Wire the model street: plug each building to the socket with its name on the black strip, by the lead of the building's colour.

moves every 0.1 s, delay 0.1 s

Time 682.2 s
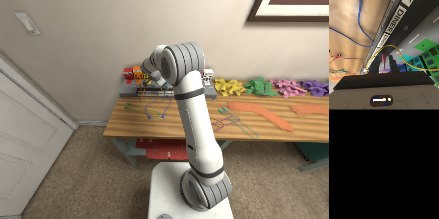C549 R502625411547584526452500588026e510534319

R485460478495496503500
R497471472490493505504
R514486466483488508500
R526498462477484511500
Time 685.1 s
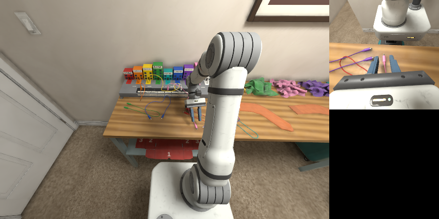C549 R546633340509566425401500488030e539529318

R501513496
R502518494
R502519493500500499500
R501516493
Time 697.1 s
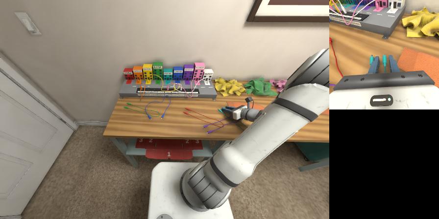C549 R601642374462554575589500545019e584532300

hold
hold
hold
hold
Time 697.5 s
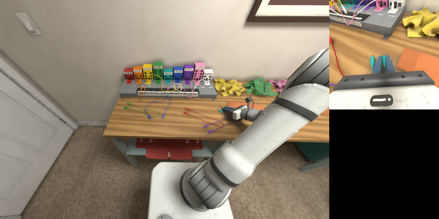C549 R602642374462554575589500545011e584532300

R501492501
R498480502500499499500
R488468505499496496500
R479465511497494492500
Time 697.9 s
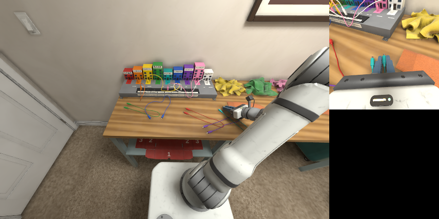C549 R601637374462554575589499546011e578528297

R472471516493489485500
R470478517491485478500
R472483516490483475500
R473485515490483475500
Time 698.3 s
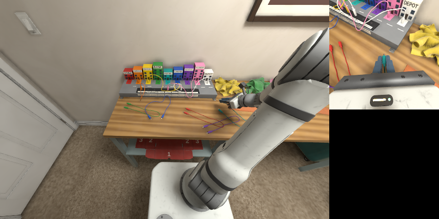C549 R589626381466570562578484561011e562521293

R474487516490482475500
R473488516490482475500
R474488515490483476500
R475488514490484477500
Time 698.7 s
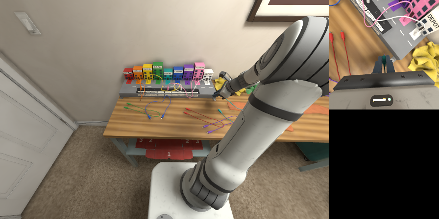C549 R577620388483590541547471583011e552519293

R475489515490484476500
R474490515490483475500
R473490515490483475500
R473490516490483475500
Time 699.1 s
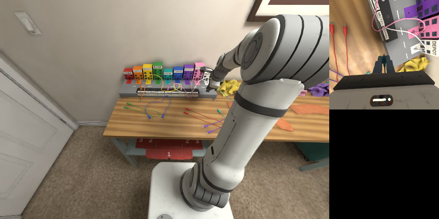C549 R567616394505596528519472594011e544519297

R473490517490482475500
R473489517490482475500
R472489517490483475500
R470490519490484476500
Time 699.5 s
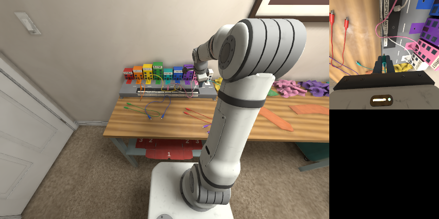C549 R556612401533593519486485598011e536522305

R468493522492487481500
R470496523495491487500
R480504519498495493500
R491510514
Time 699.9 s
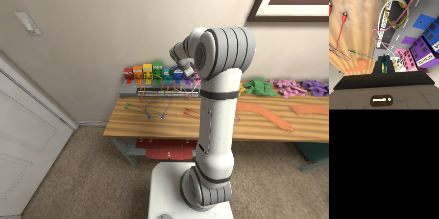C549 R543610409552584517468501595011e528528315

R498509507
hold
hold
hold
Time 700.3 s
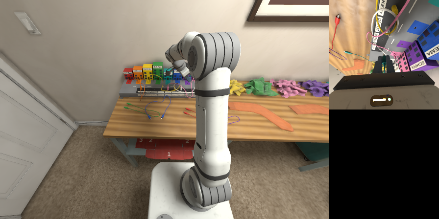C549 R542613412552583517467501595011e527529317

R500509500
R500519499
R501528499499500500500
R501529499
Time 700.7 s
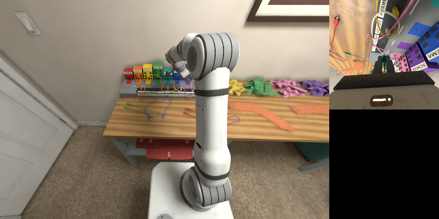C549 R542619412552584517467502595011e527531319

R500526500
R500520500
R500513500
R500508500
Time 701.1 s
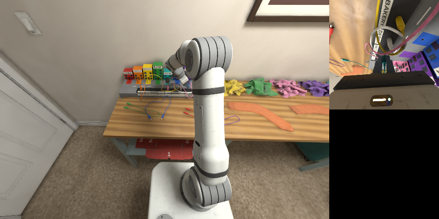C549 R542628412552584516468502595011e526533322

R500507499
R500507499
R500507500
R500506500
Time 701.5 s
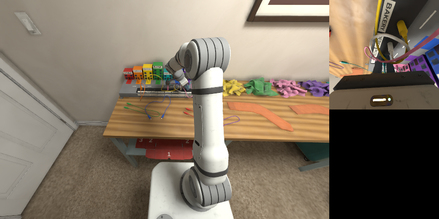C549 R542630412553583517467502595011e526534323

R500505500
hold
hold
hold
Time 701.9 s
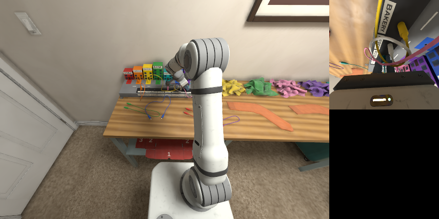C549 R542631412553583517467502595011e526534324

hold
hold
R500507500
R500510500
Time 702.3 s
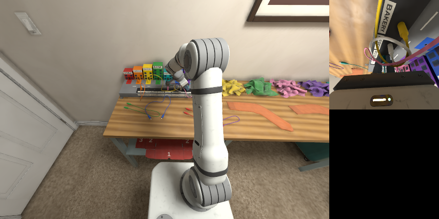C549 R542631412553583517467502595011e526534324

R500511500
R500511500
R500512500
R500511500
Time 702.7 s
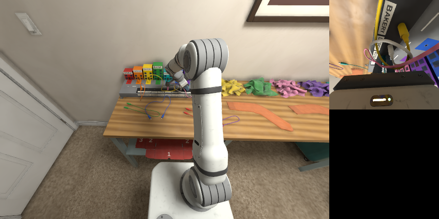C549 R542632412553583517468501595011e526535325

R500505500
R500500500
R500499500
hold
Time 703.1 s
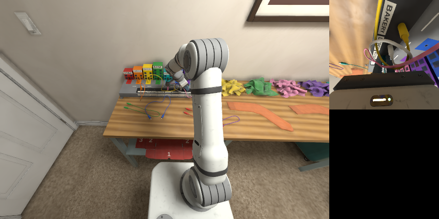C549 R542632412553583516467502595011e526534324

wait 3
R500498500
hold
hold
R500499500500500500515
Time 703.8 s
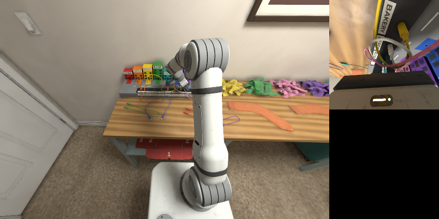C549 R542632412552584516468502595011e526534324

R499498499
R495491498
R489481496
R481470493499500500500
R476462491499500501500
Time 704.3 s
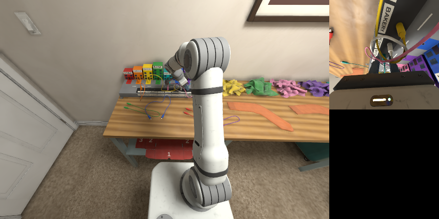C549 R539626411552584516467502595026e525532320

R482462488497498504500
R493468486494496507504
R510479482490494511500
R523489479487492514500
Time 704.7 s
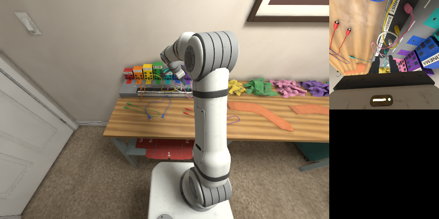C549 R535611405543590511462506592030e527527312

R533496478484490517500
R537501478482489520500
R539505477481488522500
R541507476480487523500
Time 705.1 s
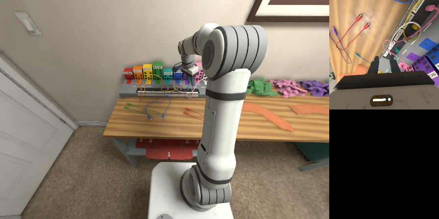C549 R549611395516598493446515583030e538525310

R542509476479486523500
R542512476478485524500
R542515475478485524500
R542516475478486524500
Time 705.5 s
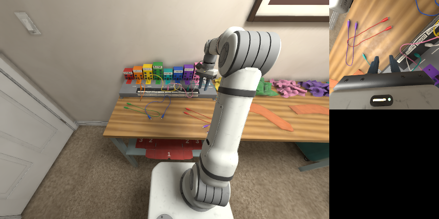C549 R564615387490594468427515567030e552532320

R542519475478486524500
R542522475479486524500
R538527476483489519500
R532530478488492512500
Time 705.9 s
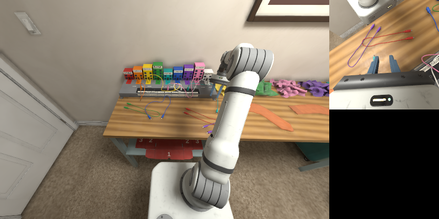C549 R582623376469573439412503548030e567548333

R519528484494496506500
R508523491498498502500
R501513497
hold
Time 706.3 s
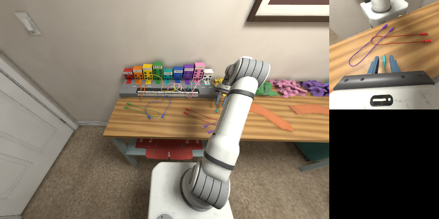C549 R589634371467565432410499543030e572553336

hold
hold
R498506498
R497512496500501499500
